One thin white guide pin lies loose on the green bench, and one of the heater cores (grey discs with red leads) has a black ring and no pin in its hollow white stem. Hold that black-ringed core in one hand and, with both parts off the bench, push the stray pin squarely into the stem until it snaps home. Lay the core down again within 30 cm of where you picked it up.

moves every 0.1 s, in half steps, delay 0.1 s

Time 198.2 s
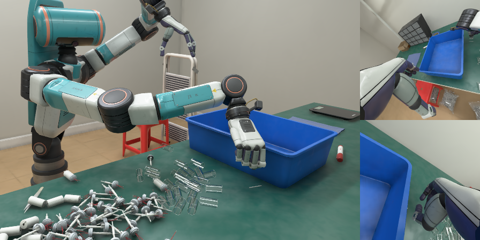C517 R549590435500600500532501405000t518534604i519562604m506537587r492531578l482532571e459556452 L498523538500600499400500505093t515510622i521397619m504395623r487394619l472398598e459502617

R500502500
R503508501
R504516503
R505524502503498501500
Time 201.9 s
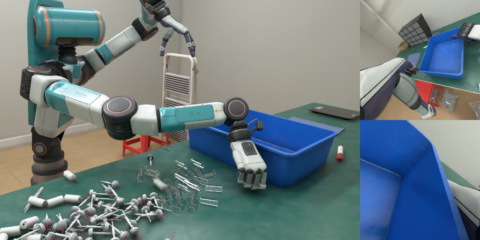C517 R552606436499600502534502406000t517542603i520552602m506533578r492529571l483531562e460563456 L498523538500600499400500505093t515510622i521397619m504395623r487394619l472398598e459502617

Rm500501502l500501503
Ri500497498l501499503
hold
hold
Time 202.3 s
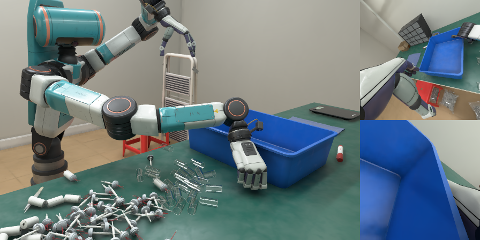C517 R552606436499600502534502406000t517542603i521551602m506534580r492529572l483530564e460563456 L498523538500600499400500505093t515510622i521397619m504395623r487394619l472398598e459502617

Rl501499503
hold
Rl501499503
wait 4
R498494501
R498488501
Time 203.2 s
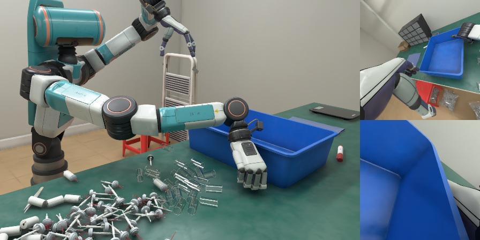C517 R552606436499600502534502406000t517541603i520551602m506534580r492529572l483528567e460563456 L498523538500600499400500505093t515510622i521397619m504395623r487394619l472398598e459502617

R500482500
R500480500
R498488501
R498496501
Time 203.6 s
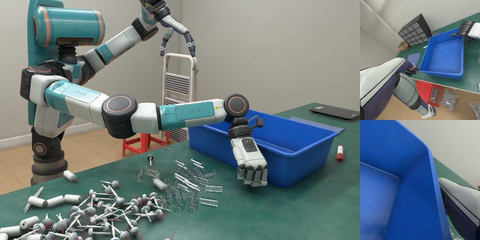C517 R552603436499600502534502406000t517541603i520551602m506534580r492529572l483528567e460561456 L498523538500600499400500505093t515510622i521397619m504395623r487394619l472398598e459502617

hold
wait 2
Li499500500m500505501r500501500
Li497500500m500526499r500518503l500506503
Li496500500m501553484r501548496l501526507
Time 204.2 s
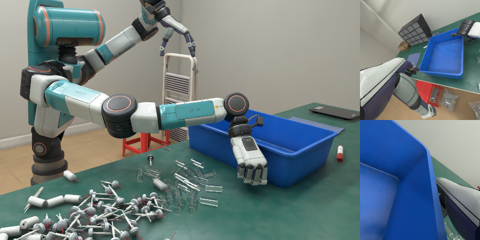C517 R552602436499600502534502406000t517541603i520551602m506534580r492529572l483528567e460561455 L498523538500600499400500505093t515510622i521397619m504396623r487395619l472398598e459502617

Li496500500m502558468r502562475l507555495
Lm502539467r503551462l509558475
Lr503526464l507539467
Li499500500m501505491r501509480l503514478
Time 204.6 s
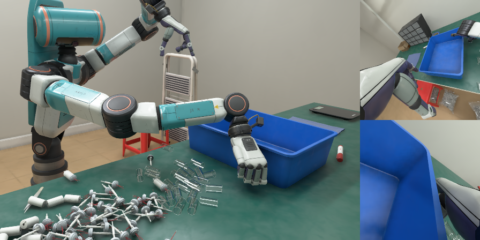C517 R552602436499600502534502406000t517541603i520551602m506534580r492529572l483528567e460561456 L498523538500600499400500505067t515510622i516397619m506459596r489460599l478452596e459502617

Lr501501494l503504490
R500496500 L499500498t500498500i500501500r500501497l502501496
R500480500 L496506493t500495500i500504501
R498460501 L492516484496498500500t500492500i500507502
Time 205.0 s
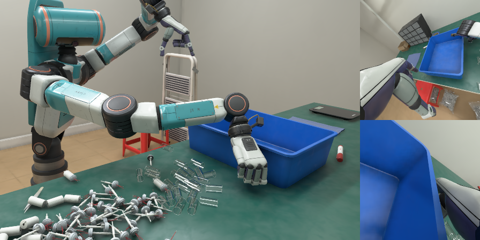C517 R552602436499600502534502406000t517541603i520551602m506534580r492529572l483528567e460561456 L498523538500600499400500505064t515510622i516397619m506464587r491468580l481467573e459502617

R497432499 L488526472493496499500t500490500i500509503
R496414497 L487536462493496499500t500489500
R493416499e503454496 L485542456491496500500t500489500i500506501r500500499
R487430500500498500500 L484544454490494498500t500489500i499506501
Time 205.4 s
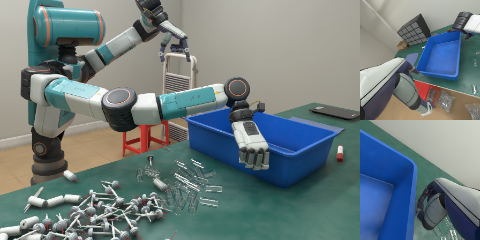C517 R551589436499600502534502406000t517541603i520551602m506534580r492529572l483528567e461555455 L496529532500600495400500503048t515498622i516406621m507464587r491468579l481467571e461503614

R472446498500484500500 L484542454490494498500t500491500i499508501
R459462498500470500500 L482544451490494498500t500494500i500508501
R445480498500464500500 L482544451490494498500t500495500i500509501e512510470
R438490502500462500500 L484544454491496500500t500496500i500510500e510508470
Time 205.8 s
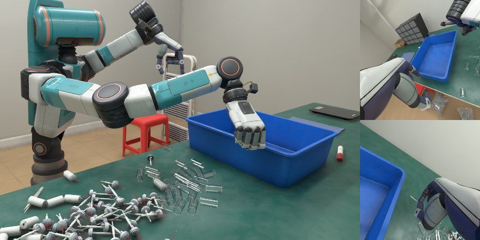C517 R547578436499600501542501409000t517541603i520551602m506534580r492529572l483528567e456552446 L493538523501599489400501499033t515487622i515414623m507464587r491468579l481467571e464506608

R436498503501462502500 L484544454491496500500t500496500i500510500
R438498502501462502500 L483544453488494499500t500495500i500509500
R440500501501462502500 L484544454488494499500t500494500i500503500
R440500501502462499500 L484544454490494498500t500504500i500502500l501500500
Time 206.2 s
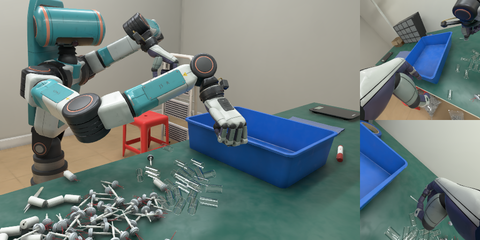C517 R533576436499600500568501427000t517541603i520551602m506534580r492529572l483528567e442557431 L489549511502598481400501494021t515481622i515427623m507464587r491468579l481467571e466509601

R441500503502462499500e427496449 L484544454490494498500t500495498i501511498m500500498r500501498l501500498
R438500502501462502500e428494455 L483544453491496500500t500499500i500501500m500500499r500500499l501500500
R438498502501464502500 L482544455491496500500t500495500
R441500503503464501500 L484544454490494498500t500495499i500502500r500500499l501500500
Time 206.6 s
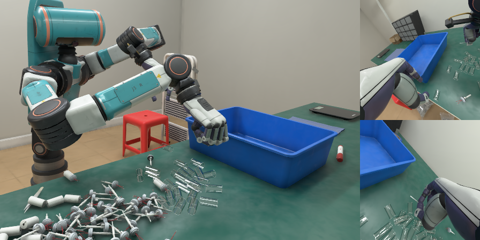C517 R520576436499600500586500449000t517541603i520551602m506534580r492529572l483528567e426557420 L486559500504597474400501490014t515478621i516434622m507464586r491469578l482468570e469513592

R441500503502462499500 L483546453490494498500t501486496i502513497m500502496r500501496l501501497
R440500501502462499500 L483546453488494499500t500499500i500498500m500500501r500501500l500500501
R440498501500462500500 L484546454488494499500r500500501e503524456
R440498501501462502500e462492490 L486550458490496498500t499506502l500499502e503528456
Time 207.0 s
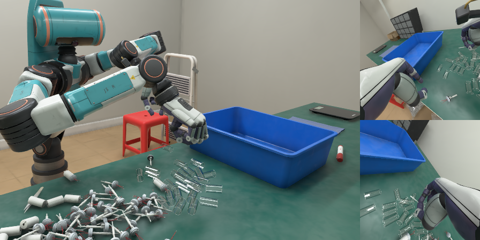C517 R507576437500600500597500474000t517541603i520551602m506534580r492529572l483528567e411555414 L482569489505594467401501486002t516469620i516439622m507465584r491469576l482468569e470519582

R440500501501464502500e427472483 L486550462492496497500e510554462
R443500502502464499500 L488550468493496499500e510562466
R446496500502468499500 L487546475493496499500e508560476
R455502500502472499500 L492544479494498501500e507558483
